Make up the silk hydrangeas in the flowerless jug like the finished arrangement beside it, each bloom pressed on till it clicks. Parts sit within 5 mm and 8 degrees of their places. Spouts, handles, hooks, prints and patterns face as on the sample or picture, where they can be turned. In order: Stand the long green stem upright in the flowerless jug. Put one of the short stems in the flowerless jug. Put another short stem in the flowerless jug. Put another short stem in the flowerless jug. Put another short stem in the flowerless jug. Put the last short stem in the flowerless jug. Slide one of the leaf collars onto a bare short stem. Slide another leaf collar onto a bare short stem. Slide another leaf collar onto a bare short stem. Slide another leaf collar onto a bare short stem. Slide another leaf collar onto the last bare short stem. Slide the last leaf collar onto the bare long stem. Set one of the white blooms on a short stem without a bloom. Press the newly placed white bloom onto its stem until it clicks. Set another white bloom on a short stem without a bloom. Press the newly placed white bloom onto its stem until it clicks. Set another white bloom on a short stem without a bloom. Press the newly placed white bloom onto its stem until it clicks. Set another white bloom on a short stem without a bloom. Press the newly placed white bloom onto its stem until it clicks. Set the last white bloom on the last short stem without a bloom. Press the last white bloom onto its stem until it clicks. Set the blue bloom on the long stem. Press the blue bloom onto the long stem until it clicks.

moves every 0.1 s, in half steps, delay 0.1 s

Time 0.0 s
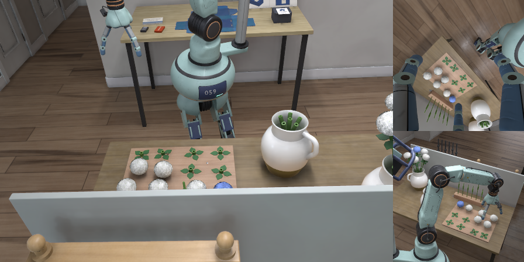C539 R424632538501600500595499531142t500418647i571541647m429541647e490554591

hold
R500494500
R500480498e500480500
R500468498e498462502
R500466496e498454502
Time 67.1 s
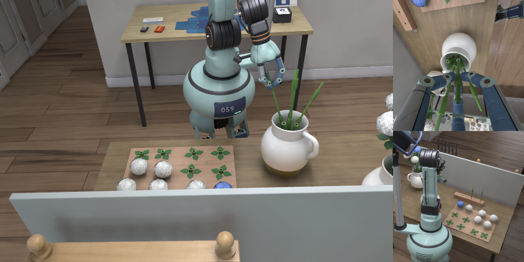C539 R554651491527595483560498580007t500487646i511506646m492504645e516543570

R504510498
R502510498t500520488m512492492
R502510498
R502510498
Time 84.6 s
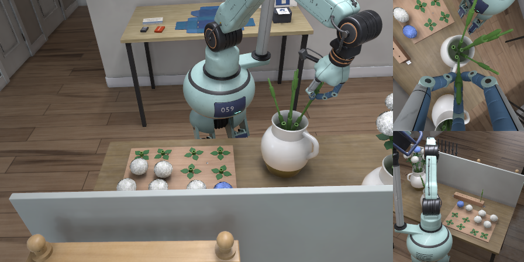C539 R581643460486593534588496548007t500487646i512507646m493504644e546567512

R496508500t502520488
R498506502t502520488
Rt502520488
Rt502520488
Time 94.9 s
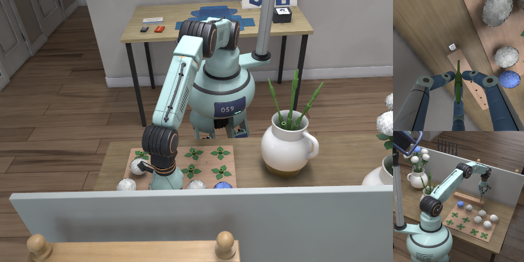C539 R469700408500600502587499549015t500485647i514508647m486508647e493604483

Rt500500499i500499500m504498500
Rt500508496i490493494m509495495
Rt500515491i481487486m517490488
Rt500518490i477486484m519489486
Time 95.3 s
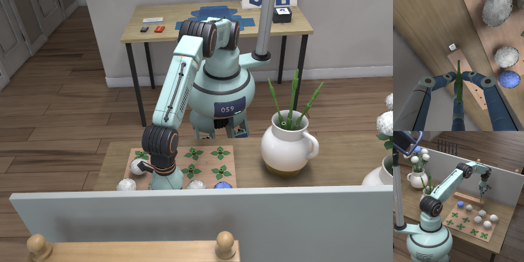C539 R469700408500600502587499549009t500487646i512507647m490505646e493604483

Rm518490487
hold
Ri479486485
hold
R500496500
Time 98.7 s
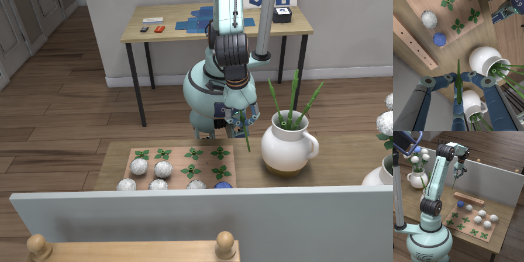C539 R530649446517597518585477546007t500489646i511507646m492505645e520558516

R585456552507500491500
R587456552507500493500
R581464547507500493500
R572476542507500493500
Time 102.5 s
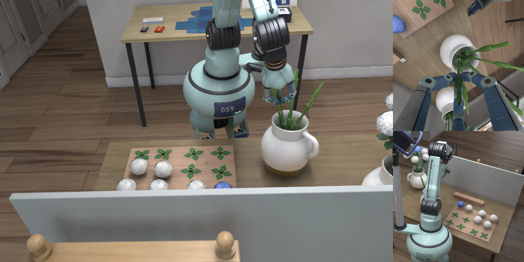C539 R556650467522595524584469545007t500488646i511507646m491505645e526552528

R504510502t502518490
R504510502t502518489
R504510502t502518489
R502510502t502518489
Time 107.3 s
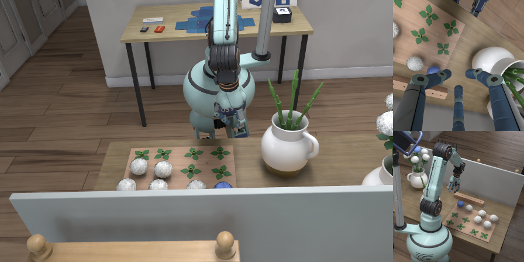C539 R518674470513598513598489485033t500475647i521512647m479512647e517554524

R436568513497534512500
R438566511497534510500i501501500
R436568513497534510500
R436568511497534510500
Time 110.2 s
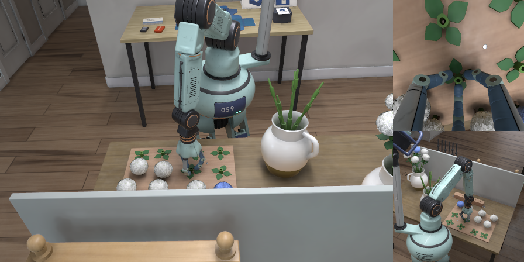C539 R480732476500600500566500425026t500479647i518510647m482510647e493586493

Rt500505500i496498500m505497500
Rt500505500i496497500m505497500
Rt500505500i496497500m505497500
Rt500505500i496497500m505497500
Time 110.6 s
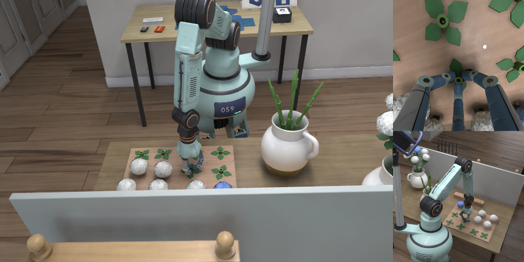C539 R480732476500600500566500425014t500486647i513508647m487507647e493586493

Rt500501499i499500499m502499499
Rt500506496i492496495m509495494
Rt500512493i484491490m516491489
Rt500517491i480488487m521488486
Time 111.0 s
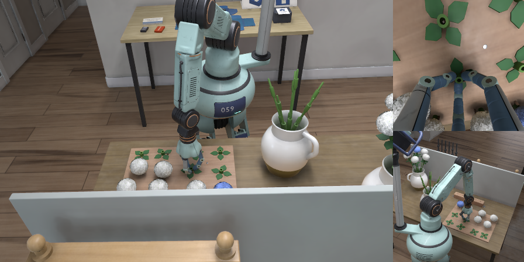C539 R480732476500600500566500425010t500487646i512507646m489506646e493586493

Rt500515492m520489487
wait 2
Rm519490488
hold
R500494500
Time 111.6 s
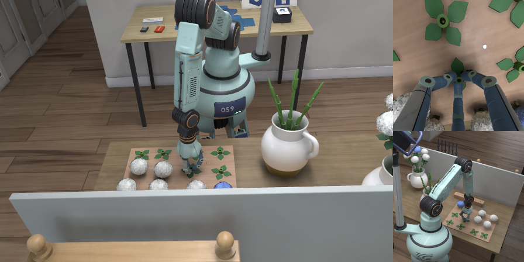C539 R480732476500600500566500425009t500488646i512507646m490505646e493586493

R500486500
R500476500
R500468500
R500464500
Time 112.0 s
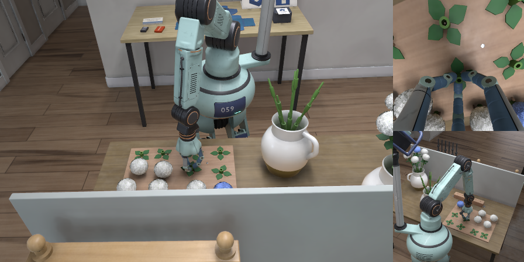C539 R480727476500600500566500425009t500488646i512507646m490505646e494581495

R500464502i480488487m519491488
R500472500
R500482500
R500492500500500500500
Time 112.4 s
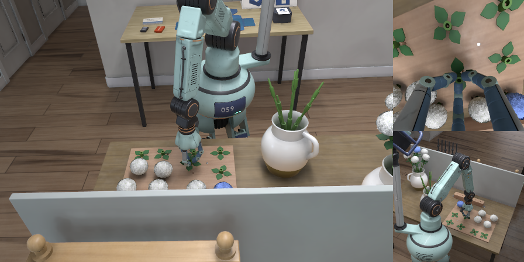C539 R480721476500600500566500425009t500488646i512507646m490505646e495576499

hold
hold
B499501499
B497506497
B495512493
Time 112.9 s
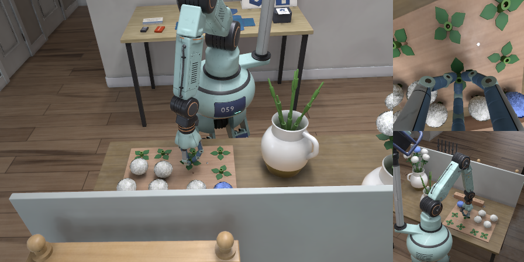C539 R480721477500600500566500424009t500488646i512507646m490505646e496576500

B493519490
Rm520492488 B490525487
B488529484
B486532482
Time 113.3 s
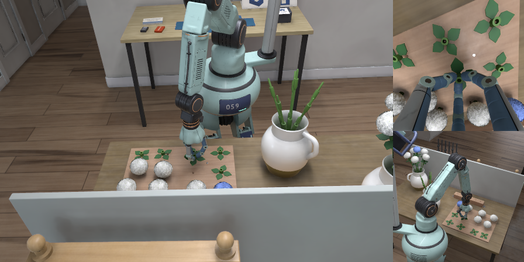C539 R485721485500600500563500422009t500488646i512507646m490506646e502576508

B486533482
B486534482
B486535481
B486533482
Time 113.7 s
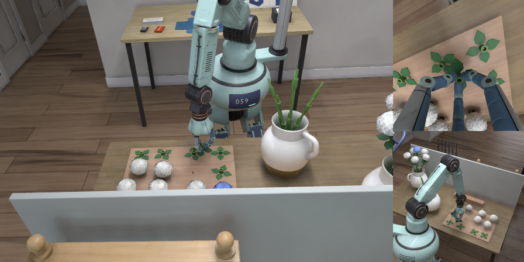C539 R494721497500600500558500419009t500488646i512507646m490506646e511576518

B487530483
B489525486
B492520489
B494514492
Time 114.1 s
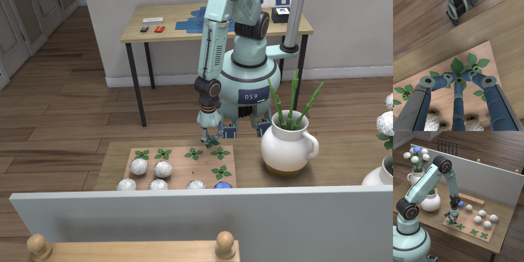C539 R501721506500600500555500416009t500488646i512507646m490506646e519576527

B497507496
hold
hold
hold
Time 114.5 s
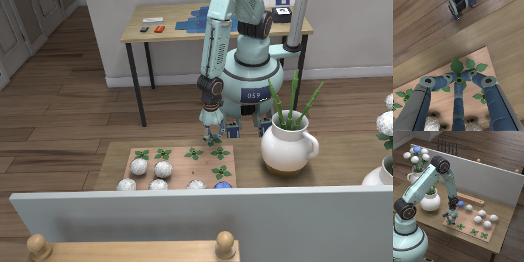C539 R502721507500600500554500416009t500488646i512507646m490506646e521576528

hold
hold
R508490501500496500500
R516476502500492502500
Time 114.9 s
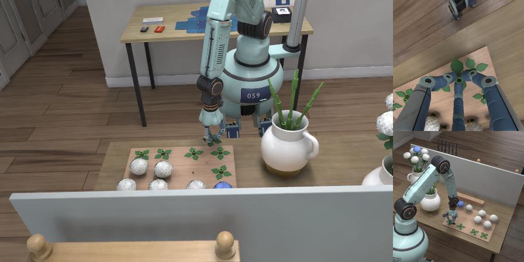C539 R502720507500600500555500416009t500488646i512507646m490506646e521576528

R532454506502484504500
R545438509501478506500
R557424511501474506500
R561414511503470506500
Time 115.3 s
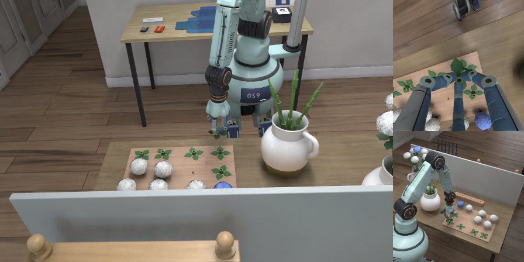C539 R511708509496600500567503426009t500488646i512507646m490506646e532565536

R563412511503468506500
R563412511505468507500
R563412513505470507500
R563412511505470507500
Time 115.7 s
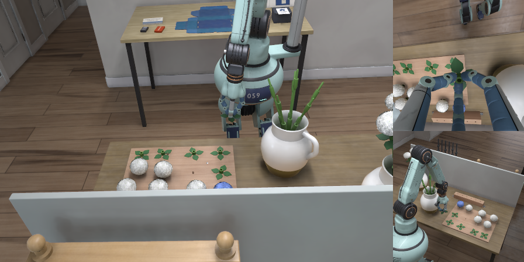C539 R525688512490599501582509443009t500488646i512507646m490506646e546552553

R563414511506470505500
R563414511506470505500
R563414509507470505500
R566412505507472505500
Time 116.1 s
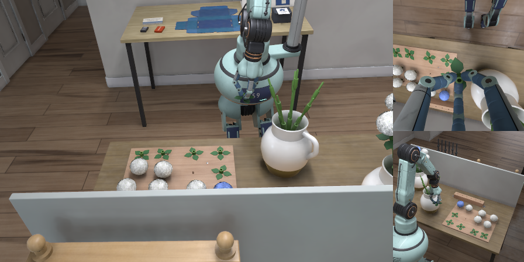C539 R538669514484599502592515464009t500488646i512507646m490506646e553545573

R566416500506476505500t501514493i479488486m519492489
R567416492504480504500
R568420484504486504500
R571420478501490506500
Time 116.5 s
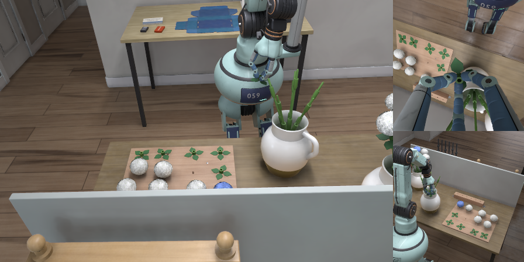C539 R552651513479598501595521478009t500488646i512507646m490506646e553543585

R572424472499494506500
R572428466500498504500
R573438456500498504500
R577450446499496506500
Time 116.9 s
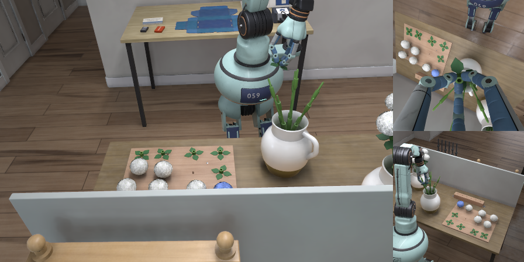C539 R568635506474597500595525481009t500488646i512507646m490506646e553543582

R580468435499494508500
R579486426501492508500
R576502420503488508500
R572514420503488508500t501514493
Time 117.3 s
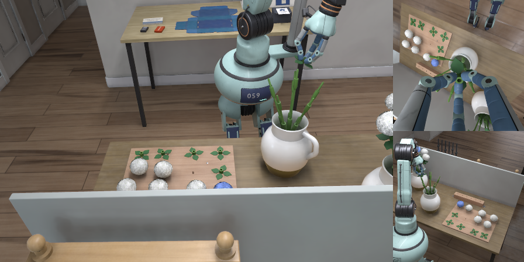C539 R584630491468595499594532488009t500488646i512507646m490506646e563548565

R565520425501488508500t501514493
R554522434501490508500t501514493
R531524457502494504500t501514493
R508524479500496502500t501514492
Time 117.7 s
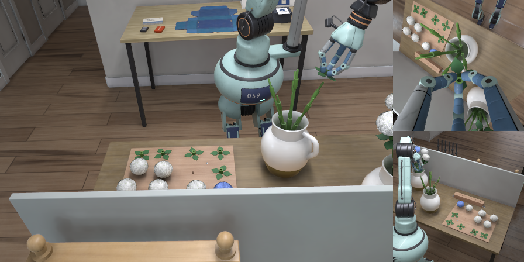C539 R595635478463593498593537494009t500488646i512507646m490506646e573556550

R497514494t501514492
Rt501514493
Rt501513493
Rt501513493
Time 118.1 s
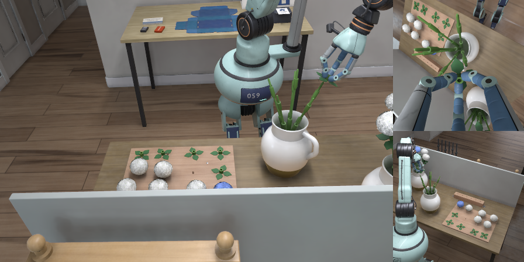C539 R595637477462593497593537495009t500488646i512507646m490506646e574556549

Rt501513493
R500502502t501513493
R500504504t501513493
R501506506t501513493
R501506508t501513493
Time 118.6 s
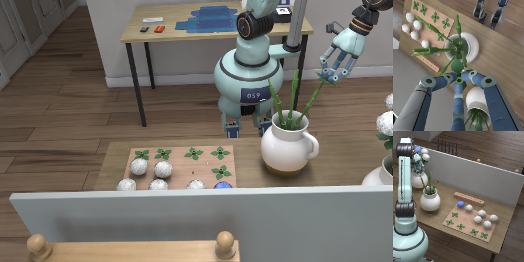C539 R595637478462593497593537495009t500488646i512507646m490506646e573556550

R501506510500502498500t501513493
R501506510t501513493
R501508508t501513493m519492489
R501508508t501513493
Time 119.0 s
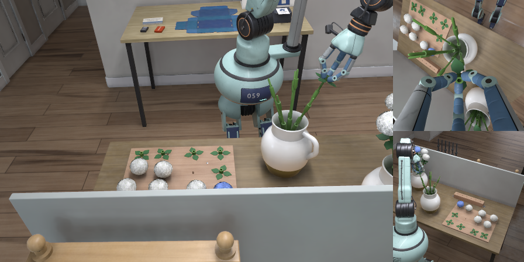C539 R595639480463593498593537494009t500488646i512507646m490506646e573555551

R501506508t501513493
R499506508t502513493
R499508508t502513493
R499508508498502498500t502513493
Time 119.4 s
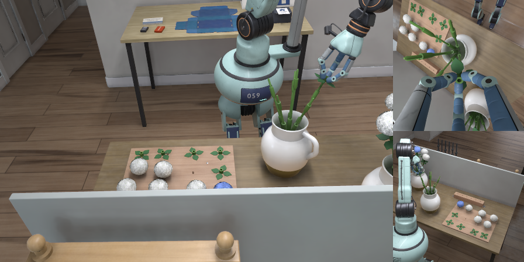C539 R595640482463593498593537494009t500488646i512507646m490506646e573555552

R499508506t502513493
R498510502500500500500t502513493
R496510500t502513493
R496510500t502513493
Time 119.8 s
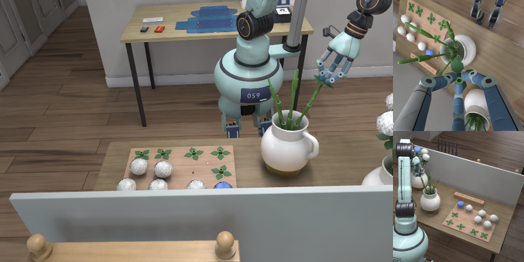C539 R595643482464593497593536494009t500488646i512507646m490506646e572554552

R496510500t502513493
R496510500t502513493
R496510500t502513493
R496510500t502513493
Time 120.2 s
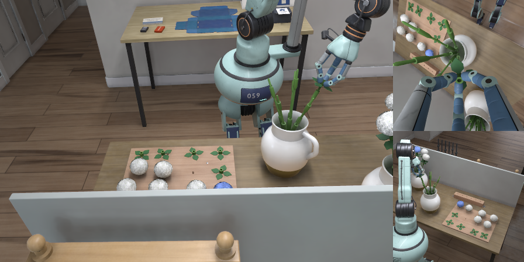C539 R594645482464593497593536494009t500488646i512507646m490506646e572555551

R494512499t502513492
R494512499t502513492
R496510500t502513492
R498510500t502513493
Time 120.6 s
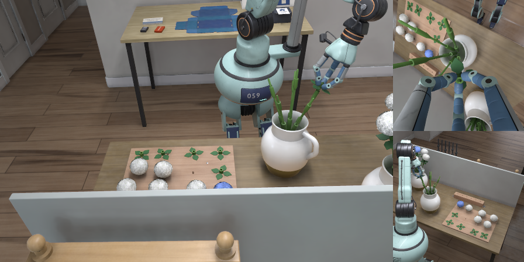C539 R593647482464593497593536494009t500489645i512507646m490506646e572555551

R496510500t502513493m518492489
R496510500t502513493
R496510502t502513493
R496510502t502513493
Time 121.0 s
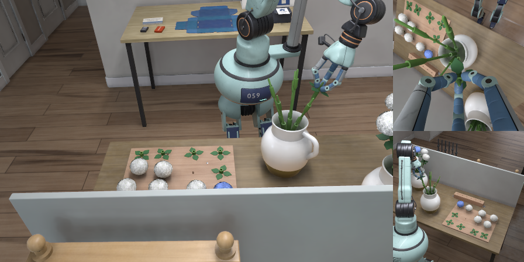C539 R592649482464593498593536494009t500489645i512507646m490506646e572555550

R498508500t502513493
R500500500t502513493i479488485
Rt502513493
Rt502513493
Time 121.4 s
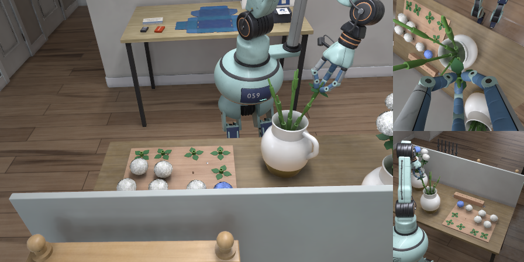C539 R592650482464593497593536494009t500488646i512507646m490506646e572555550

Rt502513493
Rt502513493
Rt502513493
Rt501509496i484491491m513495494
R502500498t500503499i495497498m504498498
Rt500499500i501501500m499501500
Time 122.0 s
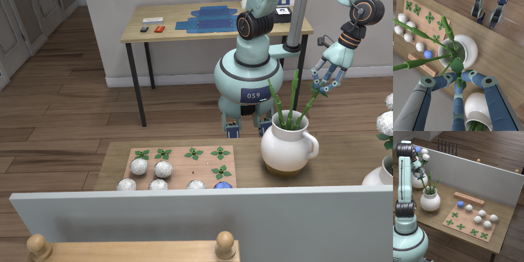C539 R592649482464593497593536494010t500488646i512507646m489506647e572555550

Rt500497500i503502500m497502500
R500500498t500495499i504502499m495503499
Rt500490500i508505500m491506500
Ri506504500m492505500
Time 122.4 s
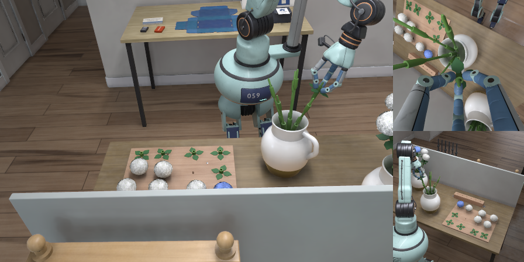C539 R592650482464593497593536494021t500482646i517510646m485509646e573555550

R502498500i504502501m495503501
hold
R502498500
R500498500
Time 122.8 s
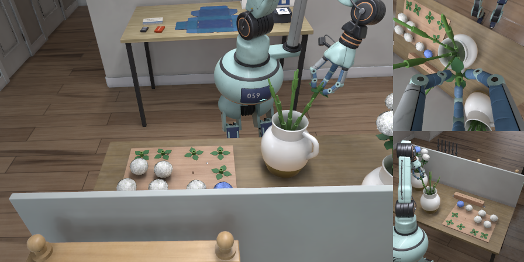C539 R592649482464593497593536494032t500476646i521512647m480512647e573555550

hold
hold
R502498500
R506488501
R510474501
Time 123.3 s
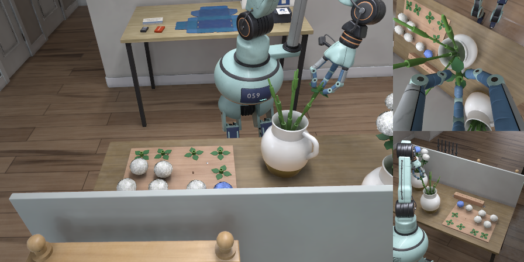C539 R593649482464593497593536494032t500476646i521512647m480512647e573555551

R514456500
R510444497
R482438484500498496500
R447438468503498492500
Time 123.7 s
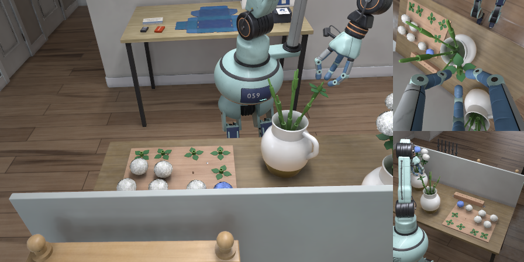C539 R595638481464593497593536494031t500476646i521512647m480512647e571554553

R424440457503498490500
R415446454501496490500
R408460459501496492500
R400476462501496492500t500499500m499500500
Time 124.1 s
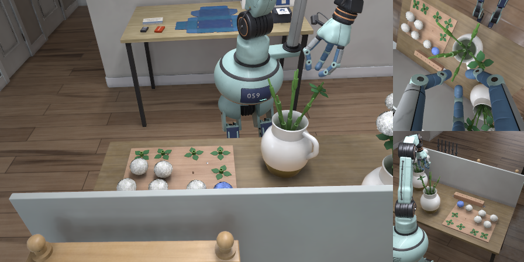C539 R579626472472596498596528497031t500476646i521512647m480512647e564552553

R395500470501496492500
R400524481501498492500
R404548491501498494500
R412564498500498496500i501501500
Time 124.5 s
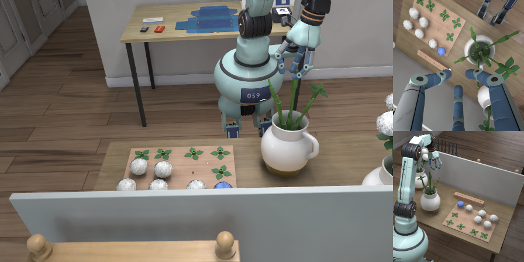C539 R556628466478598499598522499033t500475646i521512647m479512647e557552552

R421574503498498496500
R427580506499498494500
R431586506501498494500
R439588507501498494500
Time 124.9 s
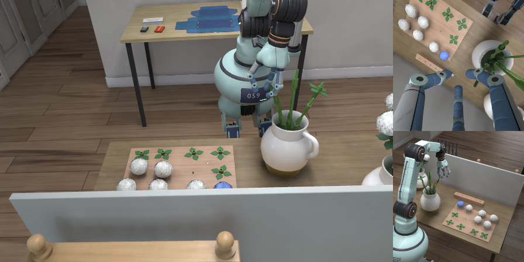C539 R539645467483599499599517501033t500475646i521513647m479512647e552554548

R445594508501500494500
R451596508501500494500
R457600509499498494500
R459604509499498494500t500499500m499501500
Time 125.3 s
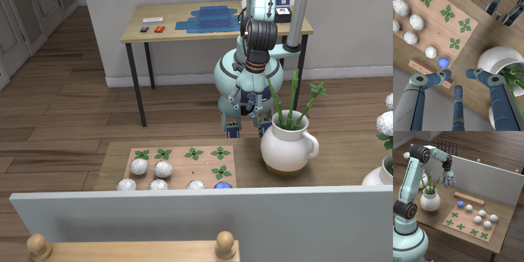C539 R528666468488599499599512501033t500475646i522513647m479512647e547559540

R463600510501500494500
R463604510501500492500
R461602510499498492500
R461600510499498494500i501500500
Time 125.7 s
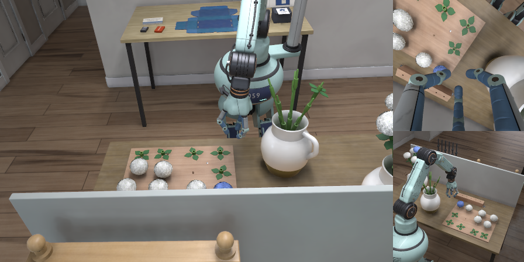C539 R519688470494600500600506502035t500475646i522513647m478513647e540568530

R461604510501498494500
R463602510501498494500
R471592507499500494500
R481584506
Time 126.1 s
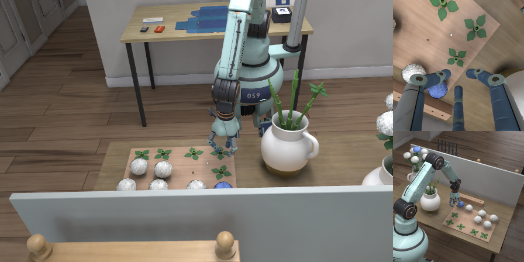C539 R511711472499600500600501504035t500475646i522513647m478513647e531581520

R489562505500500498500
R498536502
R500518500
hold
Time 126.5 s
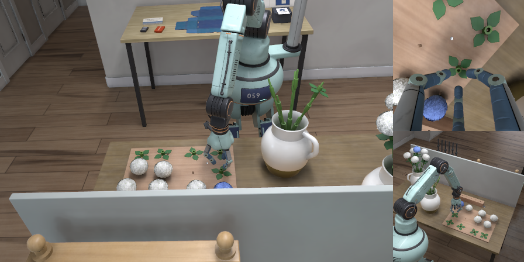C539 R509722473501600500600499504035t500475646i522513647m478513647e528587516

hold
R502506500i499500500
R502514500m502499499
R502522500t500504498i493496497m507496497
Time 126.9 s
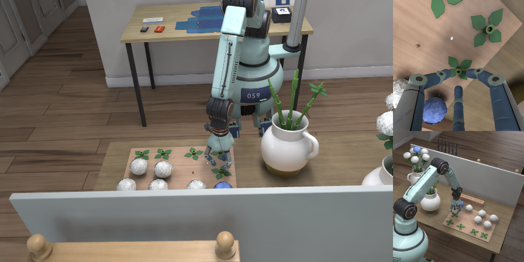C539 R510724473500600500600500504035t500475646i522513647m478513647e528588516

R500526498t500503500i497498500m503498500
R500530498t500504499i495497498m505497498
R500530500t500501501i500500501m499500501
R500524500t500502499i495497498m505497498
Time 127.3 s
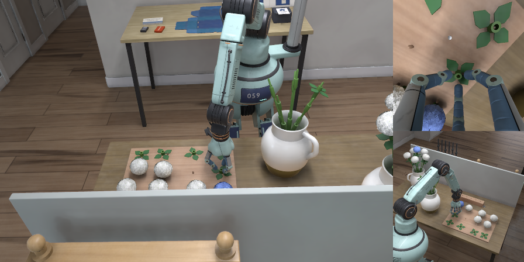C539 R510730473500600500600500504025t500478645i517510645m483510645e527593513

R500516500t500500501i501501501m498501501
R500508500t500504499i494497498m506497498
Rt500498501i502501501m498501501
Rt500499501i503501501m498501501
